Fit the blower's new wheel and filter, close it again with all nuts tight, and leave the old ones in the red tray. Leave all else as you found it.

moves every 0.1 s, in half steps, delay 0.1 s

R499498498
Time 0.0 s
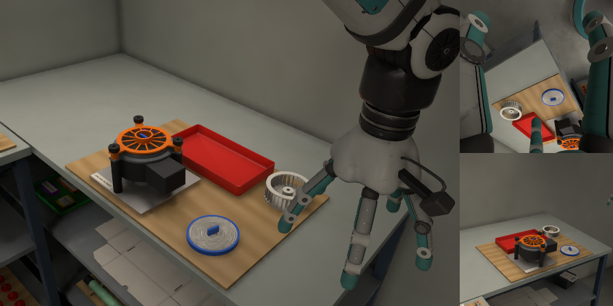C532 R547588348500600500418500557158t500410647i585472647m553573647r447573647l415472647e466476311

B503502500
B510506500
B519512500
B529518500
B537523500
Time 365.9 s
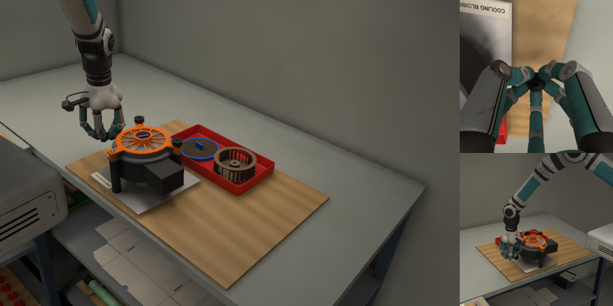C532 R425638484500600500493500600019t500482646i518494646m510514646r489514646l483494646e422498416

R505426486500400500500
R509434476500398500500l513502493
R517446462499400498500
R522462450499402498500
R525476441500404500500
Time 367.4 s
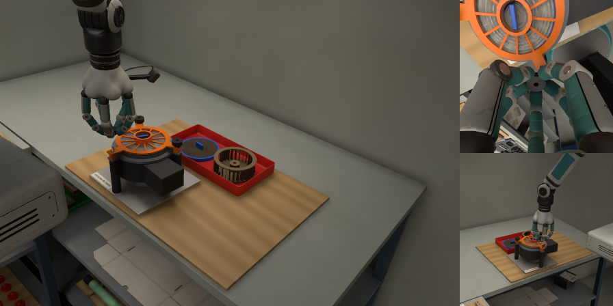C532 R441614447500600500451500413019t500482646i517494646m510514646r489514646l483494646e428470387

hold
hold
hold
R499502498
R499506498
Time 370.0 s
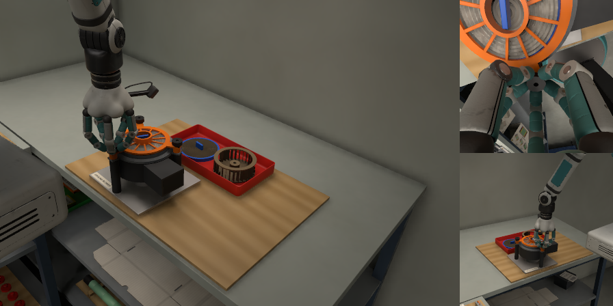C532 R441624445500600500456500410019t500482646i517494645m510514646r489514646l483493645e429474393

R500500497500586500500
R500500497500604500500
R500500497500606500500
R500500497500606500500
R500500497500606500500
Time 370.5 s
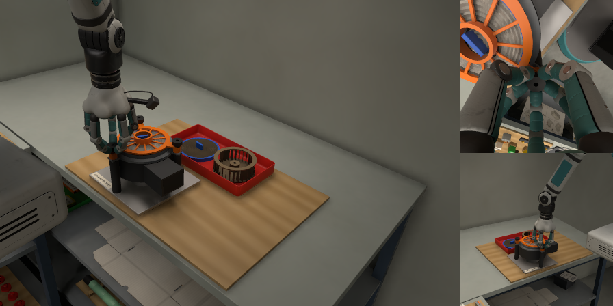C532 R441624445500600500405500468019t500482646i517493645m510514646r489514646l483493646e429474393

R500500497500606500500
R500500497500606500500
R500500497500606500500
R502500496500606500500
R502500496500606500500t499510495m492489493r510491493l513502494
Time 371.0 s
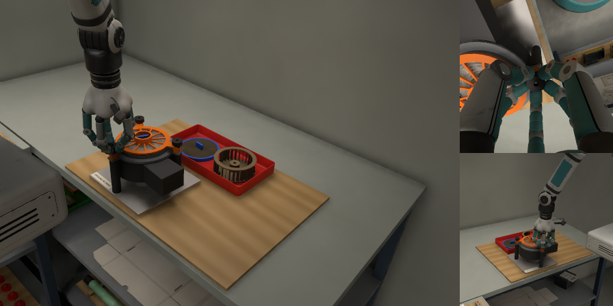C532 R441624446500600500415500552019t500482646i517493645m510514646r489514646l483493646e429474393

R502500496500606500500
R502500496500606500500
R500500497500606500500
R500500497500606500500
R500500497500606500500r508490493l513501493
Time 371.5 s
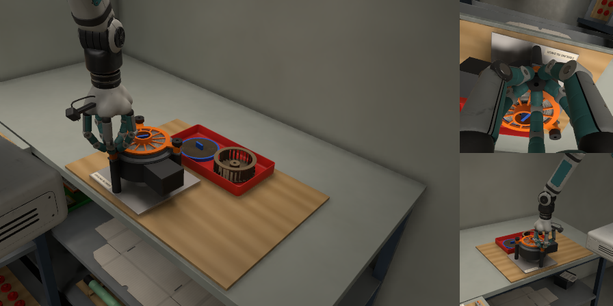C532 R441624446500600500505500600019t500482646i517493646m511513646r490514646l483494646e429474393

R500500497500606500500
R500500497502606499500
R499500496502606499500
R500500497501606502500
R500500497501606502500
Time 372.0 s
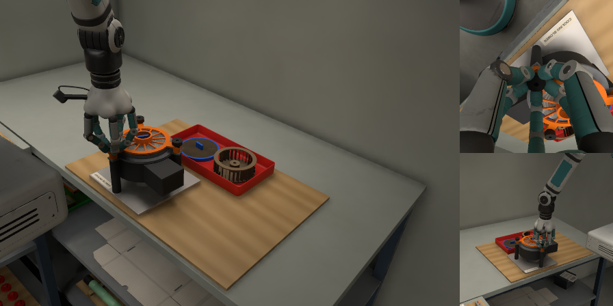C532 R441624446500600500586500551019t500482646i517493645m511513646r490514646l483494646e429474393

R500500497500606500500
R500500497500606500500
R500500497500606500500
R500500497500604500500
R500500497500604500500t499510494i487505493m490490492r508489493l513500493
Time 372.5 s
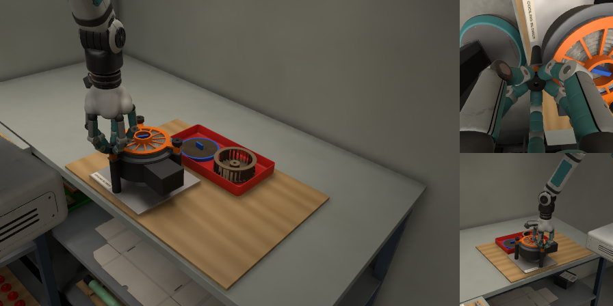C532 R441624445500600499590500457019t500482646i517493645m511513646r490514646l483494646e430474393

R500500497502606499500
R500500497502606499500
R500500497500606500500
R500500497500596500500
R500500497500558500500
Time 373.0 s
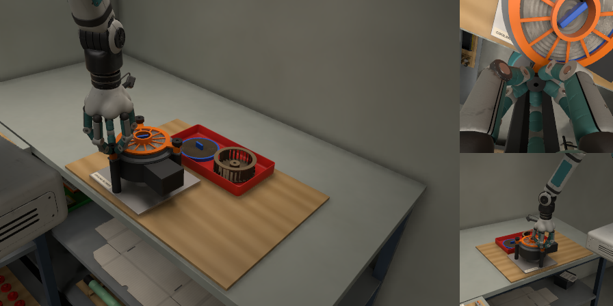C532 R441624445500600500516500401019t500482645i517494645m510514646r489514646l483493645e429474393

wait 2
Rt499510495i487503493m492490493r509491493l512501494
Rt500505498i494501497m496495497r504495497l506501497
Rt500499500i500501500m499500500r500499500l501500500
R500500497500498500500i501500500m500501500r500501500l499500500
R500500497500490500500r500501500
R500502497500454500500t500499500i501500500m500501500r500501500l499499500
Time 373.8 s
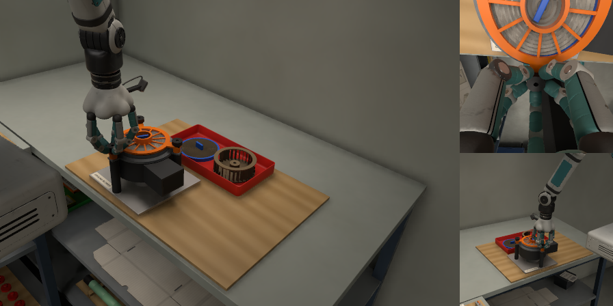C532 R441624445500600500499500400022t500481646i519494646m511515646r488515646l482493646e429474393

R500500497500416500500i501499500m501501500r499501500l499499500
R500498497501398502500t500497500i503499500m503502500r498503500l497499500
R500498497501396502500t500497499i502499500m503502499r498502499l498499500
R500498497500396500500t500498500r499501500
R500498497500396500500t500499500i501500500m501502500r499502500l499500500
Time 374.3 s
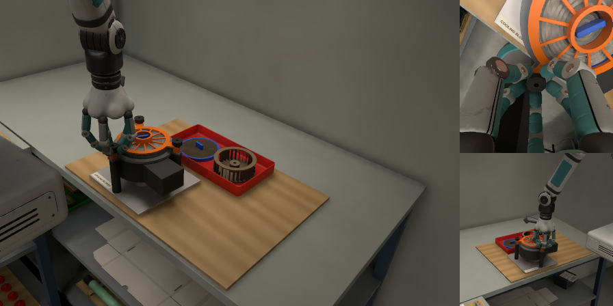C532 R441624445500600500572500431028t500477646i521493646m513517646r486517646l479492646e429474393

R500498497500396500500t500499501i502500501m501502501l498500501
R500498497500396500500m501502501r500502501
R500498497500396500500t500499501
R502498499501396502500t500499500
R500498497501394502500l499501500
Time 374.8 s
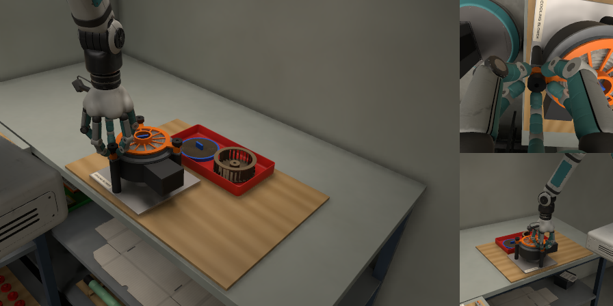C532 R441624445500600499599500511032t500476647i523493647m514519646r486520647l477492647e429474393

R500498497500394500500
R500498497500396500500
R500498497500396500500
R500498497500396500500
R500498497500396500500
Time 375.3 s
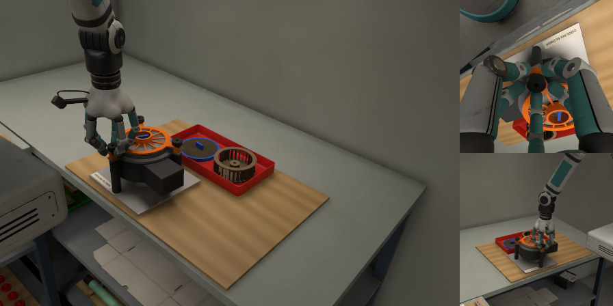C532 R441624445500600500546500589033t500475646i523493647m515520646r486520647l477493647e429474393

R500498497500396500500
R500498497500396500500
R500498497500396500500
R500498497500396500500
R500498497500396500500
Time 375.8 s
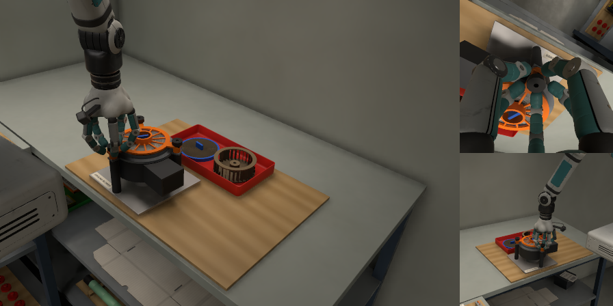C532 R441624445500600500452500588033t500475646i523493647m515520646r486520647l477493647e429474393

R500498497500396500500
R500496497500396500500
R500496497501394502500
R500498497501394502500
R502500496500396500500
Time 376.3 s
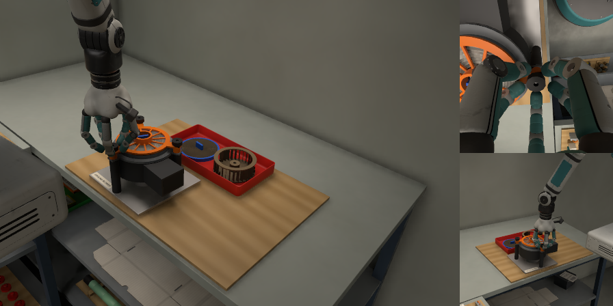C532 R441624445500600500400500509033t500475646i523493647m515520646r486520647l477493647e429474393

R502498496502396499500
R500498497502396499500
R500498497500396500500
R500498497500406500500
R502498499500444500500
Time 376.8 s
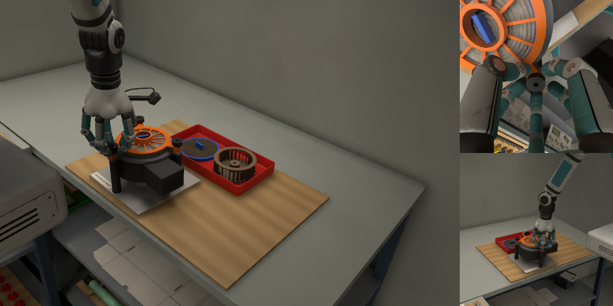C532 R441624445500600500436500423033t500475646i523493647m515520646r486520647l477493647e429474393

R500498497500480500500
R500498497
hold
Rt500502500i498501500m499499500r502498500l502500500
Rt500505500i495502500m497496500r503495500l505501500
R500498497500502500500r503495500
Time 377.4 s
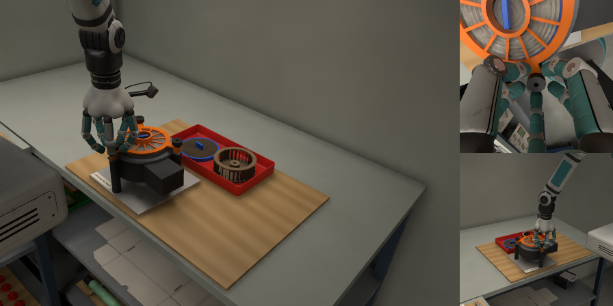C532 R441624445500600500458500409031t500476646i522493647m514519646r487519647l477493647e429474393

Rt500505500i494502500m497496500r504495500l505502500
R500498497500506500500t500505500m497496500l505502500
R500498497500518500500t500502499i496501498m498497498r503496497l504501498
R500500497500536500500t500506496i490503493m494492494r506490493l509503494
R500500497500568500500t500510494i485505490m491488491r509486490l514504491
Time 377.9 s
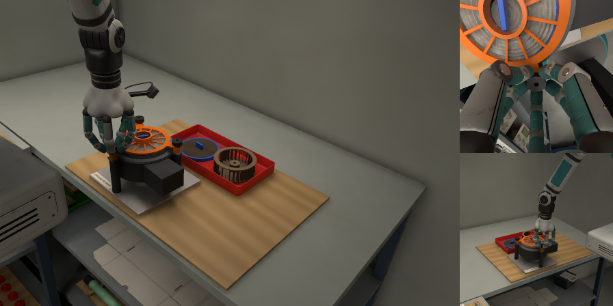C532 R441624445500600500449500414022t500480647i517494647m512515647r489515647l482494647e429474393

R500498497502594499500m492490492
R500496497502604499500i487505492m492490493
R500496497501606502500
R500496497501608502500i487506493r507487492
R500496497500608500500
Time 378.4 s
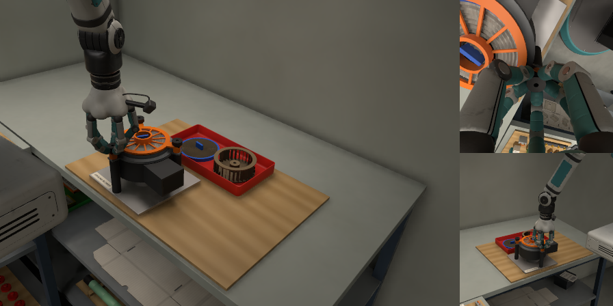C532 R441624445500600500403500475020t500481646i517494646m511514645r490515646l483495646e429474393

R500496497500606500500
R500496497500606500500
R500496497500606500500
R500496497500606500500
R500496497500608500500
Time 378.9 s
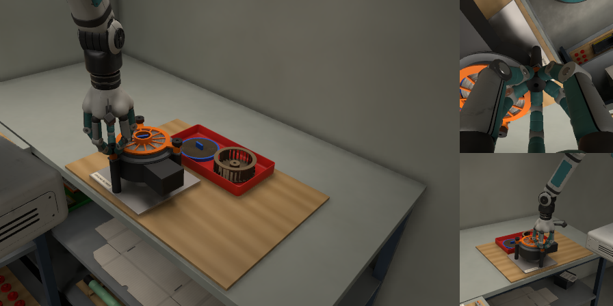C532 R441624446500600500427500568020t500481646i517494646m510514645r490515646l483494646e429474393

R500496497500608500500
R502496496500606500500
R502496496500606500500i487506492m493490494r507486492l512503493
R500496497501606502500
R500498497503608500500
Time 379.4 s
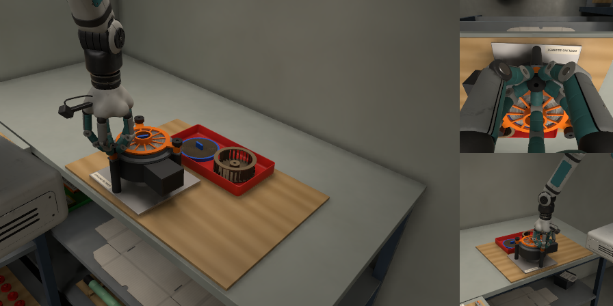C532 R441624446500600499527501596020t500481646i517495646m511514645r490514646l483494646e429474393

R500496497500608500500
R500496497500606500500
R500498497500606500500
R500496497500606500500
R500496497500608500500
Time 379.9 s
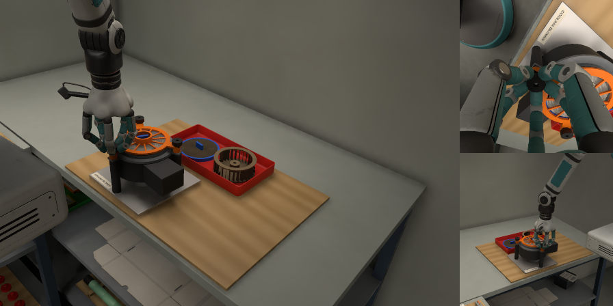C532 R441624446500600500592500539020t500481646i517495646m510514646r490514647l483494646e429474393

R500498497500608500500
R500498497500606500500
R500496497502606499500
R500496497502606499500
R500498497500606500500
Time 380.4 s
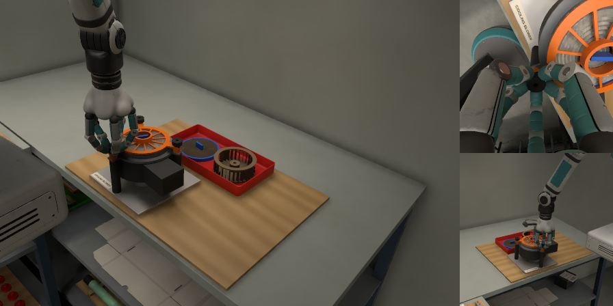C532 R441624446500600500583500444020t500481646i517495646m510514646r489514647l483494646e429475393

R500498497500608500500
R500496497500608500500
R500496497500582500500
R500498497502540499500t500510494m494490494r507486491
hold
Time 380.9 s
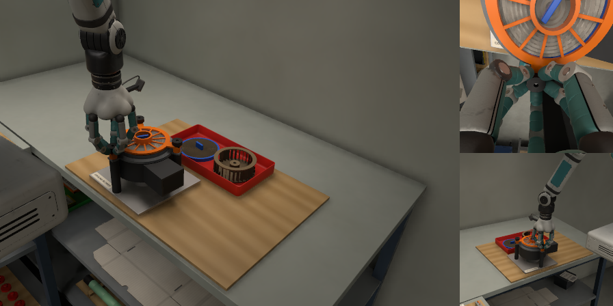C532 R441624445500600499504499400020t500481646i517495646m510514646r489514647l483494646e430475394

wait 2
Rt500505497i493503496m497495497r503493496l506502497
Rt500500501i499500500m500499500r501500500l501500500
Rt500499500i501500500m500501500r500501500l499500500
R500496497501492502500m500501500
R500498497500454500500t500499499i501500499m501500499r499500499l499500499
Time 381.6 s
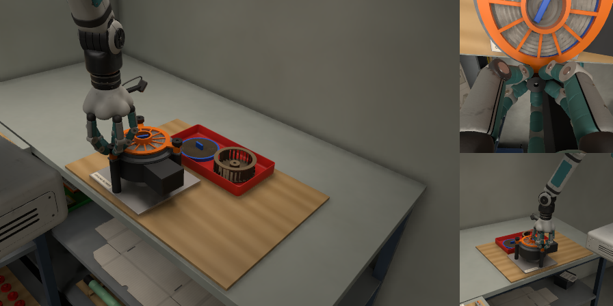C532 R441624445500600500502500400024t500480646i518494647m511516646r489516647l482494646e429474393

R500498497500416500500m501500499r499500499
R500498497500400500500t500497500i503499500m502502500r498503500l497499500
R500498497500396500500t500498500l497499500
R500498497500396500500i502499500r499502500
R500498497500396500500t500499500i503499500m501502500r498502500
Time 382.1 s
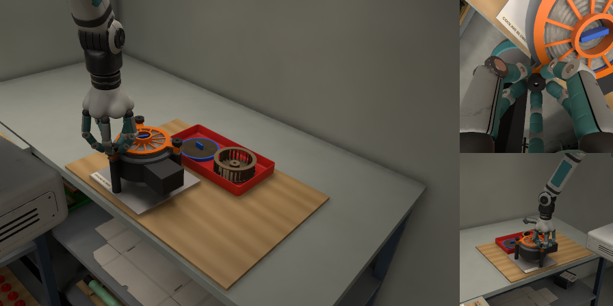C532 R441624446500600500579500438029t500477646i521494646m513518646r487518646l478492646e429474393

R500498497500396500500i502499500m501502500r499502500l498500500
R500498497500394500500t500498501l498500501
R500498497500394500500m501501501
R500498497500396500500
R500498497500396500500
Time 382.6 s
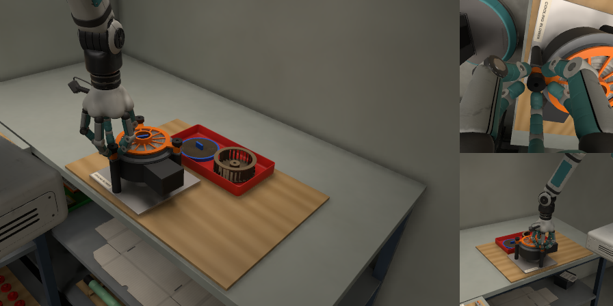C532 R441624446500600500598500522033t500476646i523493646m514520646r486520646l476492647e429474393

R500498497500396500500
R502498496500396500500
R502498496500396500500
R500498497500396500500
R500498497500396500500
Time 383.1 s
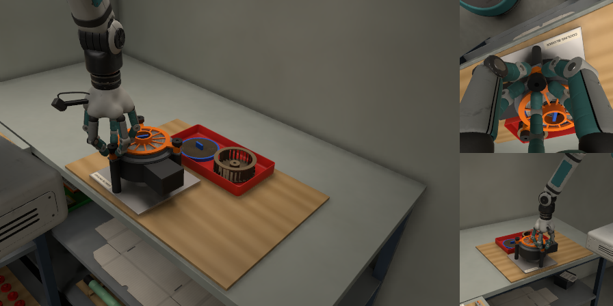C532 R441624445500600500537500593033t500475646i523493646m514520647r486520646l476492647e429474393

R500498497500396500500
R500498497500394500500
R500498497500394500500
R500498497500396500500
R500498497500396500500
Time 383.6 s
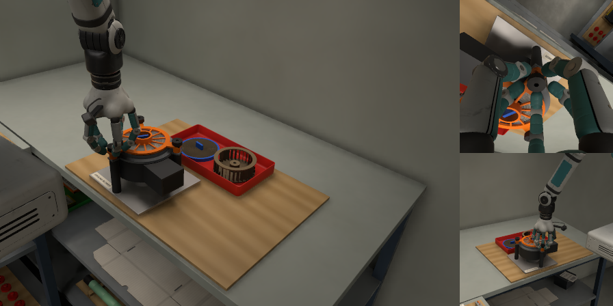C532 R441624445500600500436500577033t500475646i523493646m514520647r486520646l476492647e430474393

R500498497500396500500
R500498497500396500500
R500496497502396499500
R500496497502396499500
R500498497500396500500
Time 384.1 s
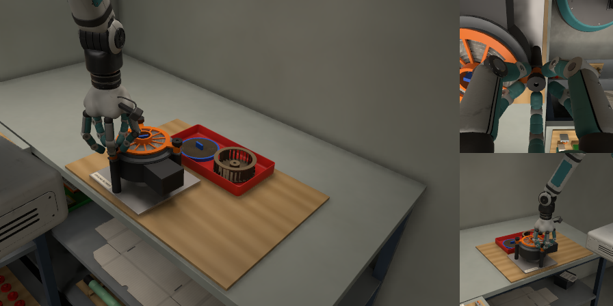C532 R441624445500600500400500499033t500475646i523493646m514520647r486520646l476492647e429474393

R500500497500394500500
R500498497500394500500
R500498497500396500500
R500498497500406500500
R500498497500444500500
